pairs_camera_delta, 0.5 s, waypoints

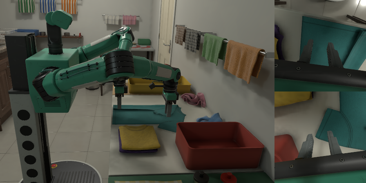R 158 111 1187, -4 94 35, -9 -35 93, 32. L -101 78 1287, -3 94 35, -9 -35 93, 32. Base. Camera 610, 3 -94 -34

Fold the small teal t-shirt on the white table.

R: position x=+28 y=+49 z=+31 rotation rx=+0.0 ry=+0.1 rz=-0.4 | L: position x=-16 y=+55 z=-24 rotation rx=-0.2 ry=+0.0 rz=+0.0 | base forward=+0 left=+0 turn_left=+0.0
